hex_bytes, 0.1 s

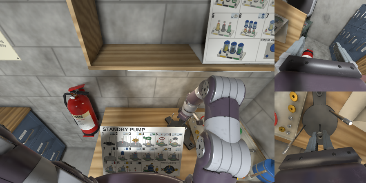R 287 684 421, 0 100 1, -80 0 -60, 20. L -384 589 118, 1 100 0, -96 1 -28, 94. Base. Camera 805, 0 69 72, 100 0 0

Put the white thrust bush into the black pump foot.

811800824800800800FFF800800800800800800000800800800
